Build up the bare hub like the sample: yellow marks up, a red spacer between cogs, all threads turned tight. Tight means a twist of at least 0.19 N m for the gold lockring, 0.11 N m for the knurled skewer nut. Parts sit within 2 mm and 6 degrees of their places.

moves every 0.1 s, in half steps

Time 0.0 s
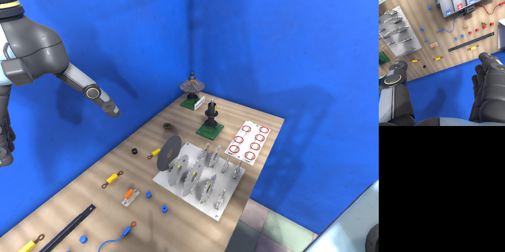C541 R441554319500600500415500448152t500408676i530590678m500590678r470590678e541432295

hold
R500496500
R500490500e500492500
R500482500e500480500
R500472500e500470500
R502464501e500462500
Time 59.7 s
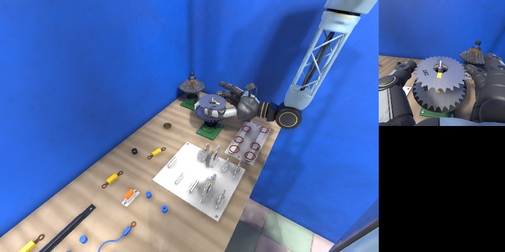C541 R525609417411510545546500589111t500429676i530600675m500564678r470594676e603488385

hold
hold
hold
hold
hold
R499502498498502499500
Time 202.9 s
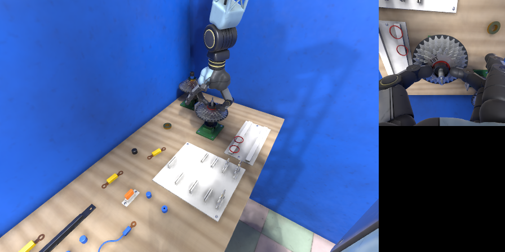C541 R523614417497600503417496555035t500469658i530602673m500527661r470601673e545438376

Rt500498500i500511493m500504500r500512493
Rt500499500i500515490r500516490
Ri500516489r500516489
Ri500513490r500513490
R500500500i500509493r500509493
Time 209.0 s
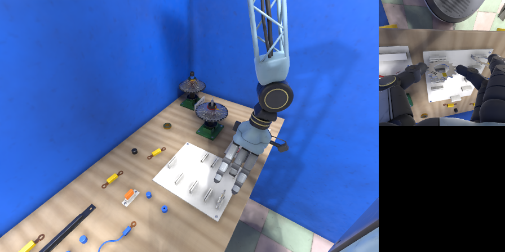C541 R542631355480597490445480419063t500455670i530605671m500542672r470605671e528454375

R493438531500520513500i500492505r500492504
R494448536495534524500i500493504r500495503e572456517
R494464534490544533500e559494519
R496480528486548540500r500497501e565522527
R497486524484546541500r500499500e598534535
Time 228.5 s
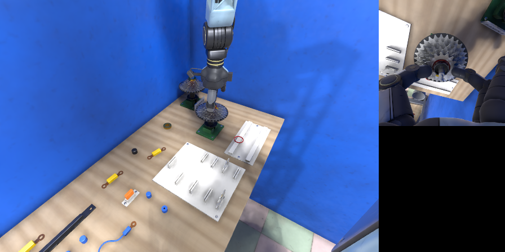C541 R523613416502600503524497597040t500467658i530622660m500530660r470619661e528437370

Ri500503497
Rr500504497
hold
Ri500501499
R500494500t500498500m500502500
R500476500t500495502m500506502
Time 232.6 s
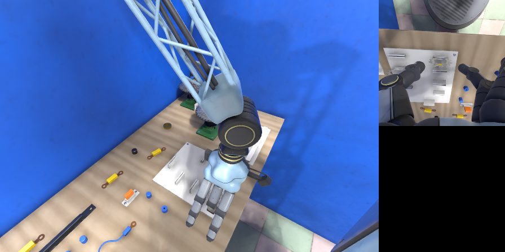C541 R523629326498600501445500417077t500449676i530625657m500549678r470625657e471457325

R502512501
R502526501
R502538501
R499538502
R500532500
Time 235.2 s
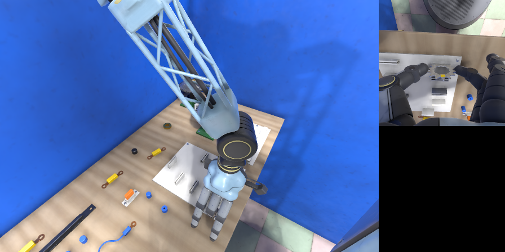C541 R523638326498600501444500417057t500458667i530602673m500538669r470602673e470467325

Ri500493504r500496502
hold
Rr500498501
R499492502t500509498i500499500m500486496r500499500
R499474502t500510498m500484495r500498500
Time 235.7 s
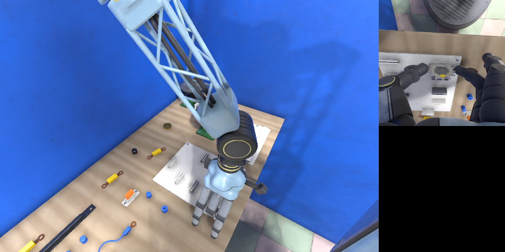C541 R523637326498600501444500417056t500458667i530596676m500538668r470598675e470467325

R500454513499504502500t500511497i500499500m500483494r500498500
R501438532501510504500i500498500r500497501
R504438551497522512500e560424566
R503450561489538522500e580442590
R503466559483548528500e588468599
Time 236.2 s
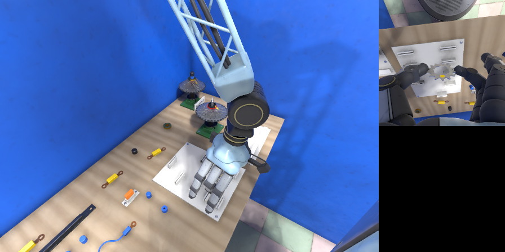C541 R523624337488599499430490430055t500458667i530594676m500537668r470595676e480451337

R505478554476552531500e582490591
R503484547474552530500e571506577
R503486540473548529500e557520563
R505486539473548528500e566516565
R505488541472548525500
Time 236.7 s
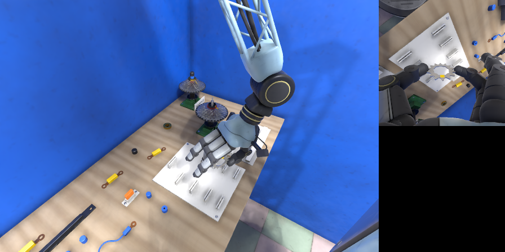C541 R523619348461591489413459472055t500458667i530594676m500537668r470595676e498452356

R504488543472550523500
R505486547472552523500
R503484547472554523500
R502484549475556522500
R500484548477556520500e588506542
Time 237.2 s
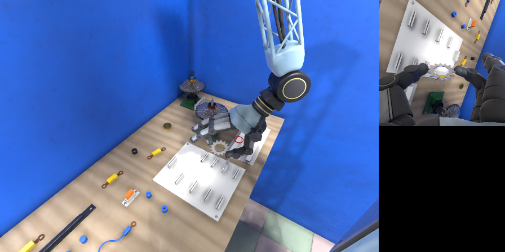C541 R524615361439579493422442524055t500458667i530594676m500537668r470595676e526451373

R500482548481558522500e581504536
R501482546483558522500e580508532
R503484547485560523500
R503484547487558523500
R501484546488556528500
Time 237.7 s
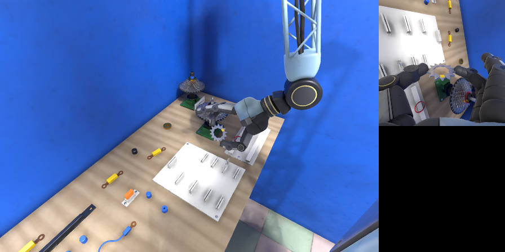C541 R524610373428567518458437566055t500458667i530594676m500537668r470595676e546453381

R501484546489556530500
R500484548490554535500
R500484548491552539500
R501486546490548543500
R501484546486544546500
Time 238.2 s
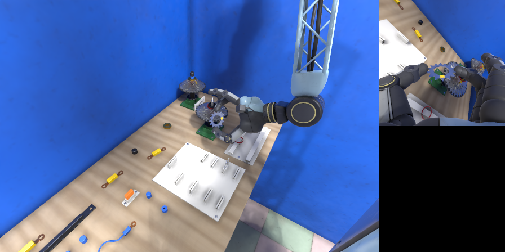C541 R524606386424545546514441580055t500458667i530594676m500537668r470595676e570462387

R499484546485538550500e591560508
R499486548485534552500e587568503
R499486548484528556500e584566500
R498486549481522557500e583564495
R499484554479516558500
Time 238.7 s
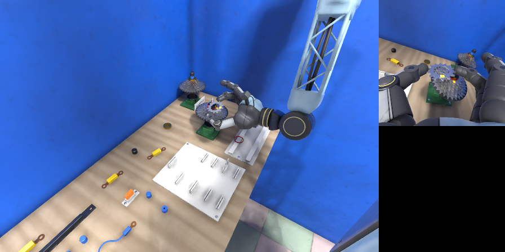C541 R524601400423518562556472578055t500458667i530594676m500537668r470595676e592477387

R500488563479512556500
R501498575483508545500
R500514577487504531500
R498536556493500517500
R498554529
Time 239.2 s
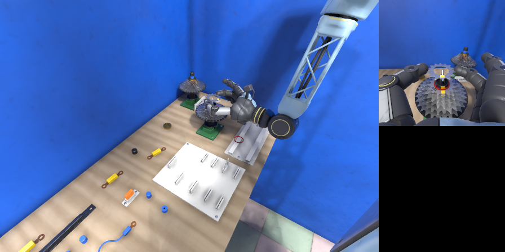C541 R524604416423502564564501577055t500458667i530594676m500537668r470595676e603490385

R497550510
R499536502
hold
R501506498
hold
hold
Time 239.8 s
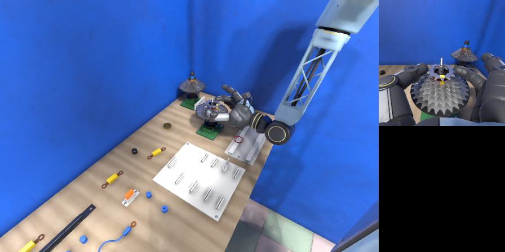C541 R524610417423502564564500577055t500458667i530594676m500537668r470595676e602497384

R498500499
R498502501499500498500
R498506501
R498504501
R498504499501498498500
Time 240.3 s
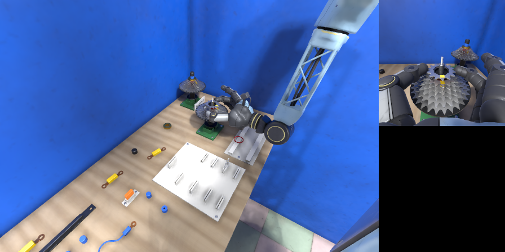C541 R523611417423503564564500577055t500458667i530594676m500537668r470595676e601497384

hold
hold
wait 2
R500502500
hold
R501502498
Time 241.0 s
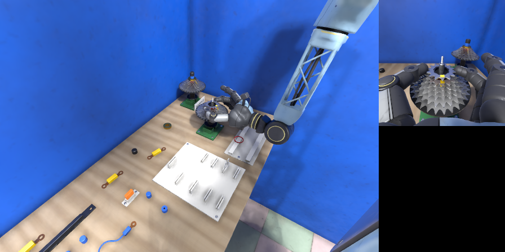C541 R523612417423503563563499577055t500458667i530594676m500537668r470595676e601497384

hold
hold
R498500499
hold
R500500500
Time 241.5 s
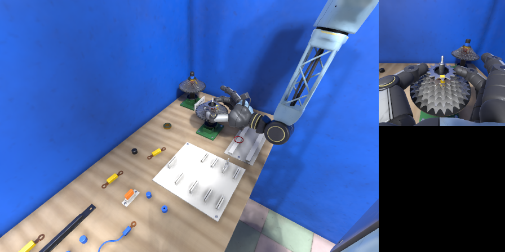C541 R523612417423503563563499577055t500458667i530594676m500537668r470595676e601497384

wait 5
Rt500507498m500489497
Rt500502500m500497500
Rt500500501m500500501
Rt500500501m500500502
Rt500500502m500500502
R500500500t500499503m500500503
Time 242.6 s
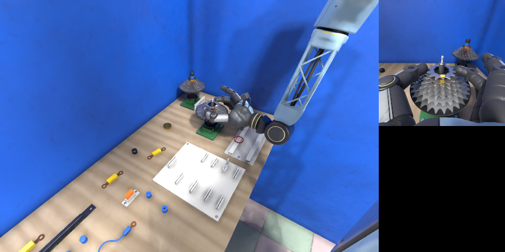C541 R523612417423503563563499577059t500457668i530594676m500540670r470595676e601497384

Rt500498506i500504498m500503507r500504498
Rt500496508i500513493m500506509r500514493
Rt500497505i500517491m500506506r500520489
Rt500497502i500521488r500519488
Rt500498500i500514491r500515489
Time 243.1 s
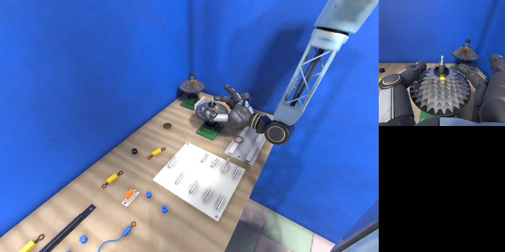C541 R523612417423503563563499577071t500452676i530612667m500546679r470613666e601497384

Ri500512491r500511492
Ri500507494m500501500r500507494
hold
Rr500501499
Rr500505496
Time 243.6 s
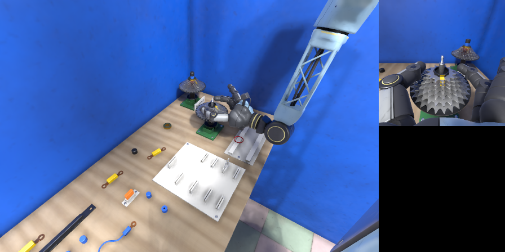C541 R523612417423503563563499577073t500451676i530624658m500547679r470620661e601497384

Ri500501499r500505496
R500496500t500502497m500497496r500503497
R500480500t500506492m500494491
R500456500t500509487m500491486
R500430500498500499500t500508489m500496493
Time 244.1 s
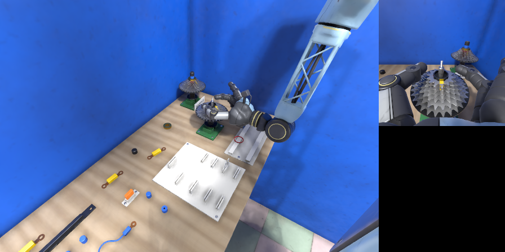C541 R523608417423504564564499577060t500456669i530625657m500540670r470622660e601493385

R500408500494500498500t500504493m500497493e520404502
R500394500485502495500m500498495
R500388500477502493500e608374467
R502390499468502488500t500500498e644370444
R509388496462502487500t500501501m500498499r500503497e644362430
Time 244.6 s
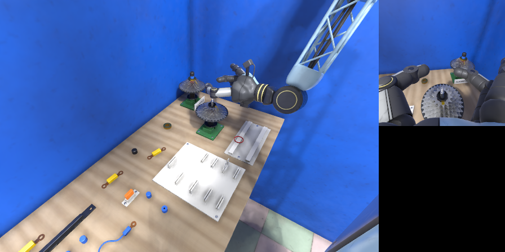C541 R523584417425517564566507575051t500461661i530625657m500535662r470621660e617465381

R522390490458504486500t500498502m500500499e610350424
R533414472458506481500t500501500m500499500e586360419
R552430463456510479500t500501498m500501500r500505496e571364413
R575452451455514474500e548370414
R584476441454518472500e514376425
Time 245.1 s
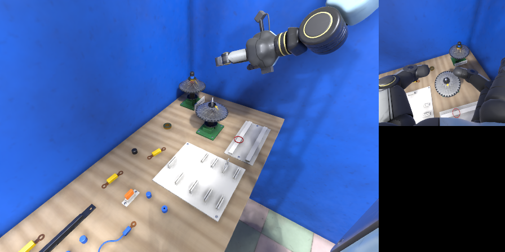C541 R535563410437552557575522562049t500462660i530625657m500535661r470624658e638429360

R573504442459520469500r500501499e457384456
R564524452464522466500e401396488
R550540465471522464500e371420512
R535550479475522465500e369452528
R522560488479522467500e370482539
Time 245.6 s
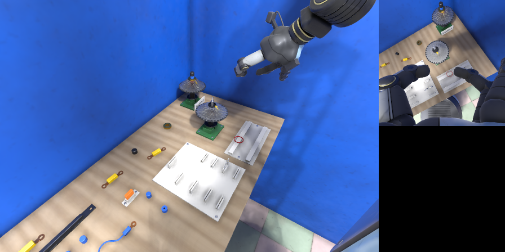C541 R551570397465581546590516540049t500463659i530625657m500536661r470625657e619407357

R514566494480522469500e368500545
R504570499480522469500e367514548
R499574504479522471500e366526550
R497582503476522474500e367540548
R499596504472524483500e374554546
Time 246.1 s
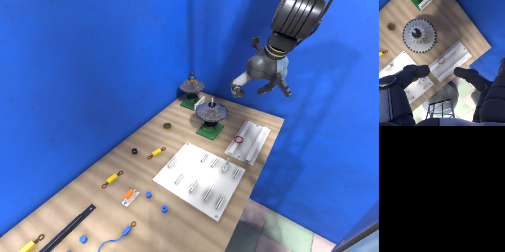C541 R553588396493594534598500521050t500463659i530625657m500536661r470625657e590412368

R500610506467528490500e374568544
R502618509463528499500
R500620508463526506500
R501614504470520502500
R501604502480514496500
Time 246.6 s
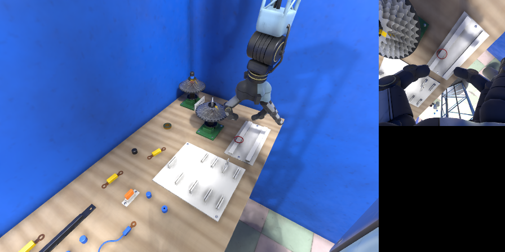C541 R553618397497600505600503498050t500463659i530625657m500536661r470625657e562434379

R498588501489508495500
R501572498495504494500
R504552499
R502536499
R500518500
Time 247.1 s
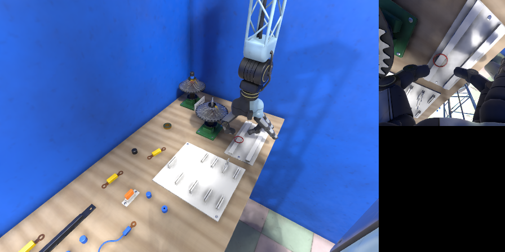C541 R553635397500600499600500493050t500463659i530625657m500536661r470625657e550451382

hold
R500500500
hold
R500502500
R498512499
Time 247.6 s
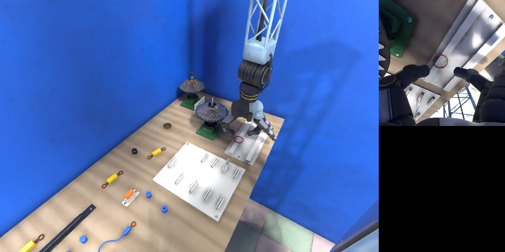C541 R553636397500600500600500494050t500463659i530625657m500536661r470625657e550452382

R498522501
R498532501
R499534504
R500530500
R500522500
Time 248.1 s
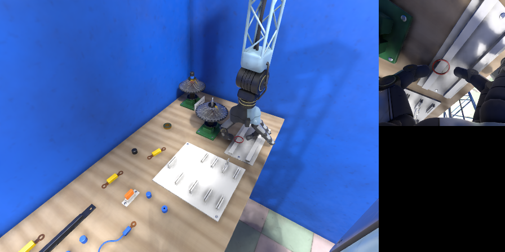C541 R552643397500600500600500494050t500463659i530625657m500536661r470625657e551459383

hold
hold
hold
R500500500
Rt500501499m500498499
Rt500505499m500495499
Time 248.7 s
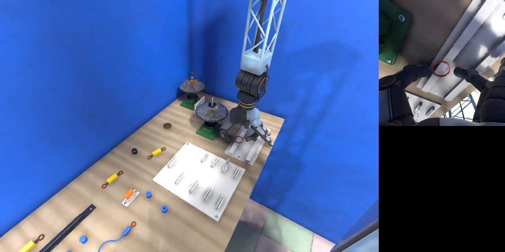C541 R552645397500600500600500494049t500463659i530625657m500535661r470625657e551461384

R502500501m500495499
Rt500504499
Rm500495499
Rt500504500m500495500
Rt500506500m500495500
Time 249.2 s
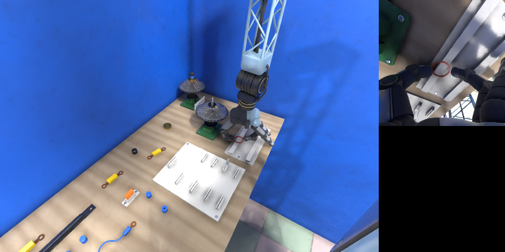C541 R552645397500600500600500494037t500468658i530625657m500528660r470625657e551461384

Rm500495500
Rt500500499m500499499
Rt500500499i500496503m500495498r500497503
Rt500501498i500493506m500494497r500493506
Rt500503499i500493506m500495498r500493506
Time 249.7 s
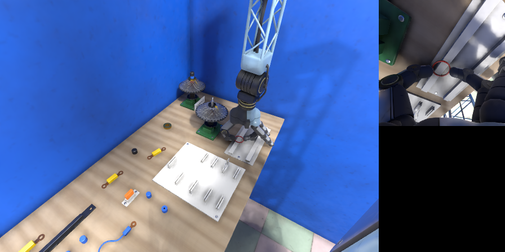C541 R552644397500600500600500494032t500470657i530621660m500525659r470622659e551460384

Ri500492506m500496499r500492506
Ri500492506r500492506
Ri500492506r500492506
Ri500492505r500492505
Ri500492505r500493504
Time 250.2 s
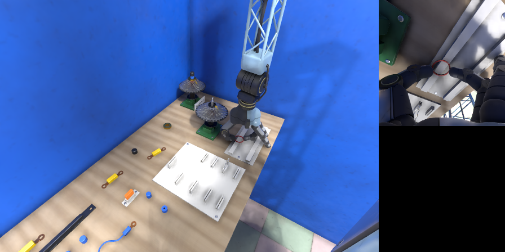C541 R552644397500600500600500493032t500470658i530615665m500525659r470610668e551460384

hold
Ri500492505r500494503
R498498499r500494503
R498482499
R501460498499498502500
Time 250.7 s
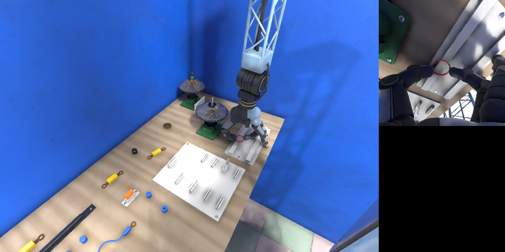C541 R552642397500600500600500493032t500470658i530610668m500525659r470601673e551459384

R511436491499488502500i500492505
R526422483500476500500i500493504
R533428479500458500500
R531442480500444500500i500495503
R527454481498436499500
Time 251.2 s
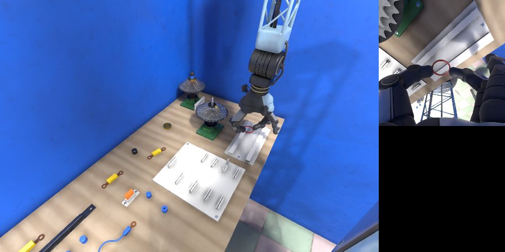C541 R559625393500600501596500527032t500470658i530601673m500525659r470601673e560442381

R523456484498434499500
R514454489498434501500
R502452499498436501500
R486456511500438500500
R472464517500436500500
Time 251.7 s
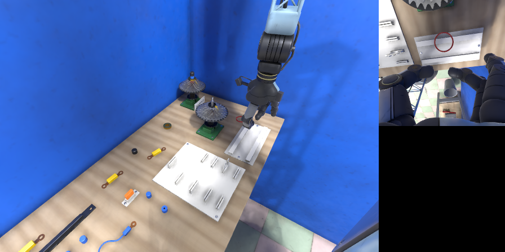C541 R560614392500600500566500576027t500472657i530600674m500522658r470601673e561431377

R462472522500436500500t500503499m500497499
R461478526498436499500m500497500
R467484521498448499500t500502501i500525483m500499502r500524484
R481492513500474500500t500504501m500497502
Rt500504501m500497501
